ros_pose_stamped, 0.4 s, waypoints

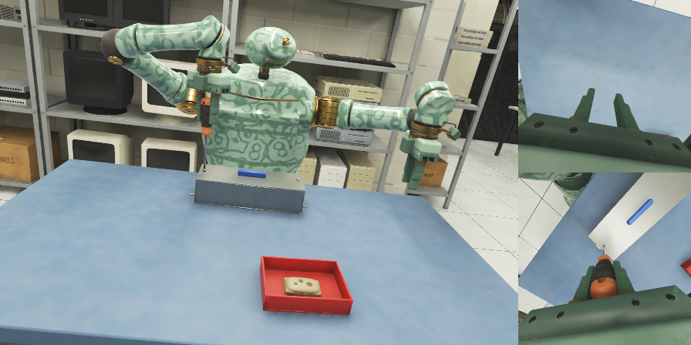R 423 -145 230, 1 1 -100, 53 85 1, 31. L 519 399 149, -1 0 -100, 100 -1 -1, 36. Base. Camera 1376 -26 463, -93 4 -36, 0 99 12
right_pose: {position: {x: 0.4230, y: -0.1447, z: 0.2304}, orientation: {x: 0.274, y: 0.962, z: 0.005, w: 0.004}}
right_gripper: {position: 0.0315}
left_pose: {position: {x: 0.5192, y: 0.3992, z: 0.1493}, orientation: {x: -0.711, y: -0.704, z: 0.003, w: 0.001}}
left_gripper: {position: 0.0356}
base: {forward: 0.0000, left: 0.0000, turn_left: 0.000}

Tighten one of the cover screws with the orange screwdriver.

right_pose: {position: {x: 0.4208, y: -0.1466, z: 0.2268}, orientation: {x: 0.667, y: 0.745, z: 0.004, w: 0.000}}
right_gripper: {position: 0.0002}
left_pose: {position: {x: 0.5190, y: 0.3988, z: 0.1498}, orientation: {x: -0.705, y: -0.709, z: 0.003, w: 0.001}}
base: {forward: -0.0001, left: 0.0000, turn_left: 0.000}
